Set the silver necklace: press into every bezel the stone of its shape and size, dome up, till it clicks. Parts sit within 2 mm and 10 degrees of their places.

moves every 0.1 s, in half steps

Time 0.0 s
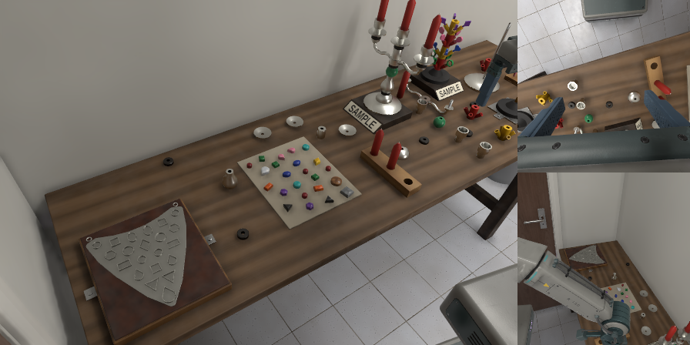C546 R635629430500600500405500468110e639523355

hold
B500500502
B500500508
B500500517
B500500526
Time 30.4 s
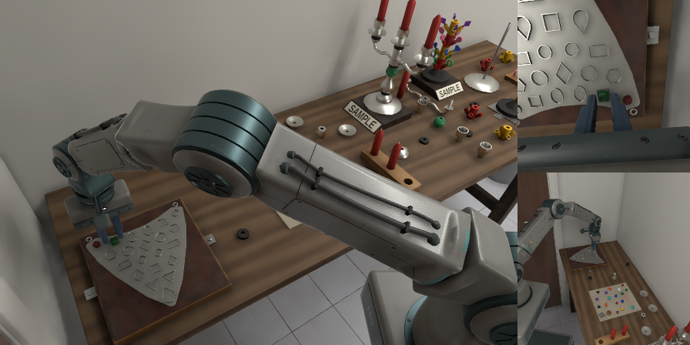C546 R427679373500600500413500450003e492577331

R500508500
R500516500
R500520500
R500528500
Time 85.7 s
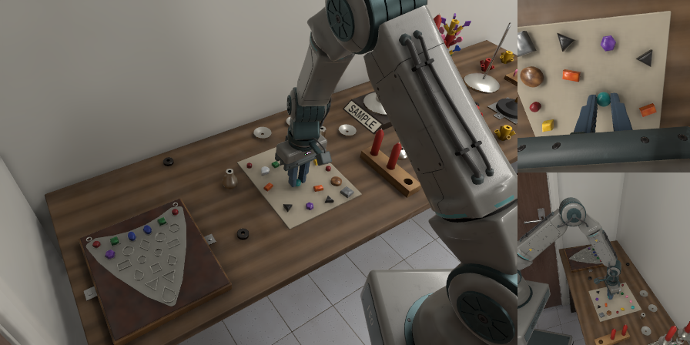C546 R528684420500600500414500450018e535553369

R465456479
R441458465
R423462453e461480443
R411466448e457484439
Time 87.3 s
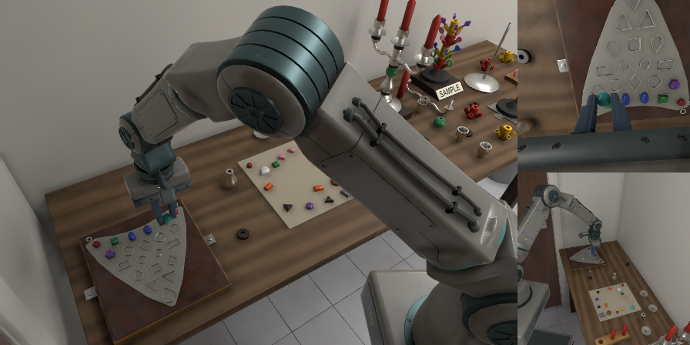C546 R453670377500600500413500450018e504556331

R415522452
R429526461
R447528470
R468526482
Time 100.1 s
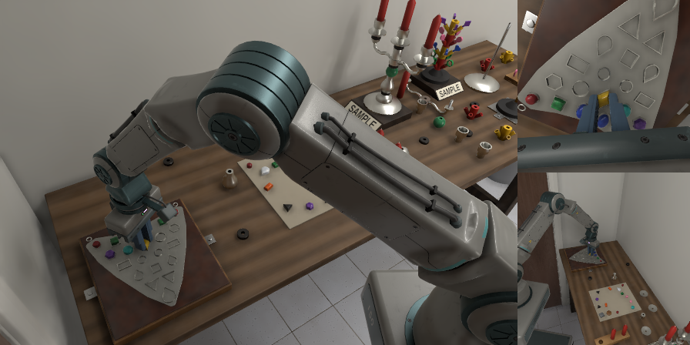C546 R444682372500600500458500409024e499565335

hold
hold
R500494500
R500484500
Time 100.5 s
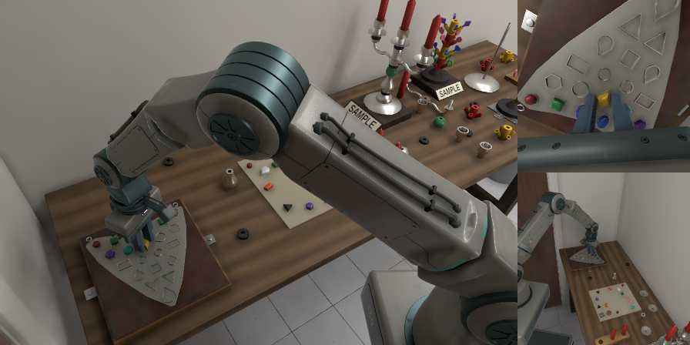C546 R444682372500600500459500409021e499565335

R500482500
R500488500
R500496500500500500480
R500502500
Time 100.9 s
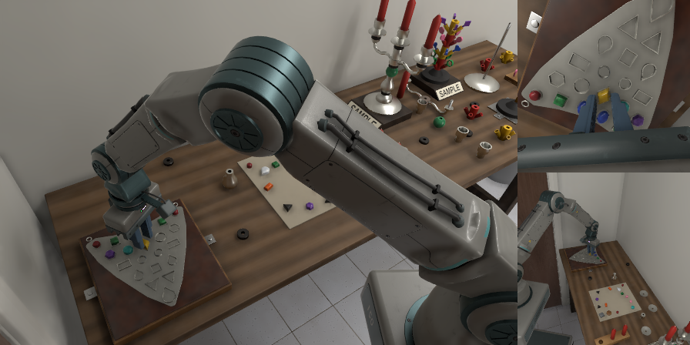C546 R444679372500600500459500409006e500564334

R500508500
R500516500
R500520500
R500528500
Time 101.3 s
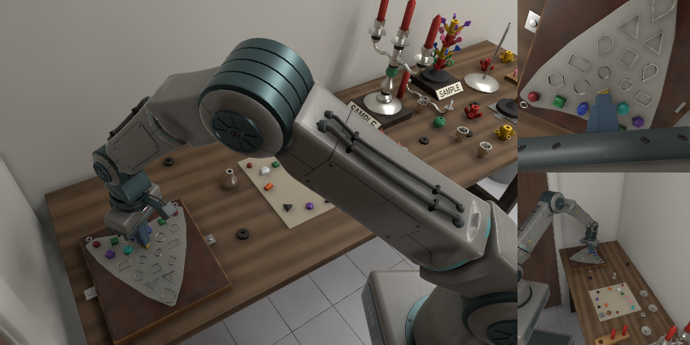C546 R444681372499600500459500409000e500565334

R500530500
hold
R500530500
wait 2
R500516500
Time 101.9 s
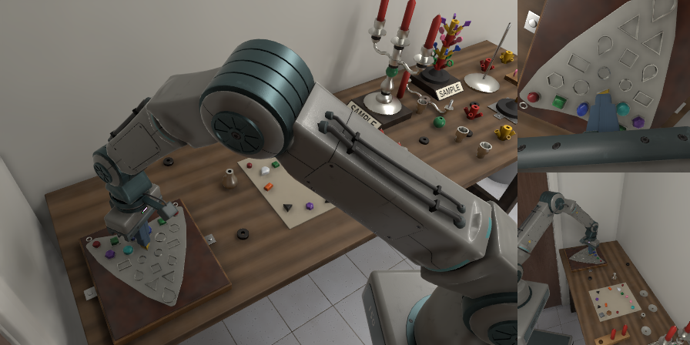C546 R444681372499600500459500409000e500565335

R500502500
R502490501
R503476503500500500528
R516466515500502500500
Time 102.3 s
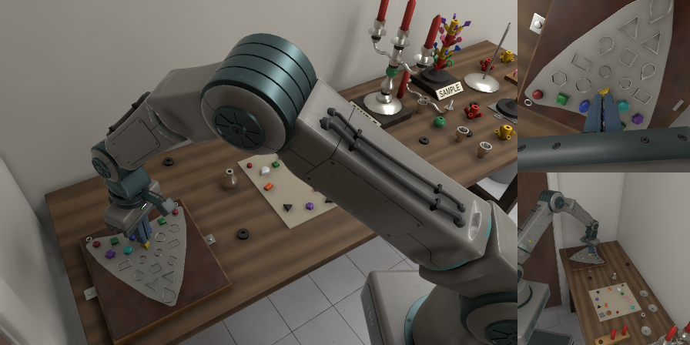C546 R444677372500600500458500409018e501563334

R533466529
R553468546500506500500
R568472555500510500500
R576474565500512500500
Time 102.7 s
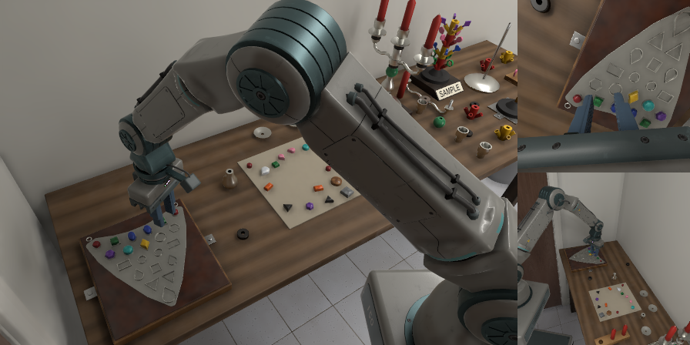C546 R457671382500600500453500412028e507556338

R580476570500516500500
R580480570500518500500
R580484570501518498500
R581486571501518498500
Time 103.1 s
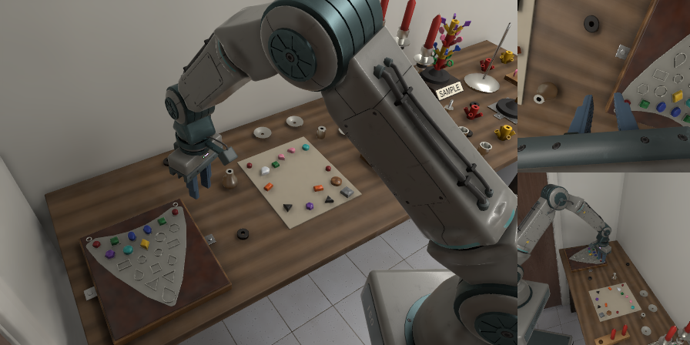C546 R474667397500600500442500418028e516550345

R581488571500518500500
R581494571500518500500
R580498573500518500500
R580502573500518500500
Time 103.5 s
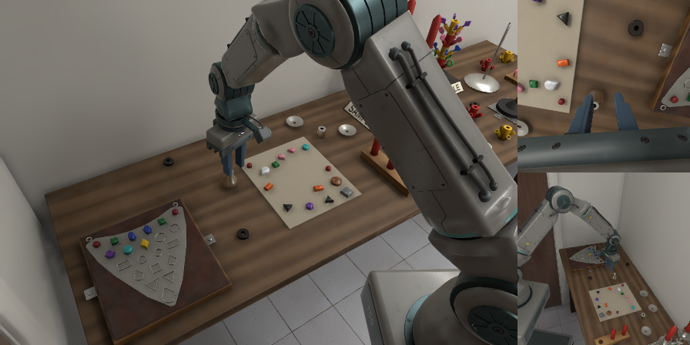C546 R492665413499600500432500427028e523549353

R580506573500518500500
R580512573500516500500
R577516573500516500500
R577518573500518500500
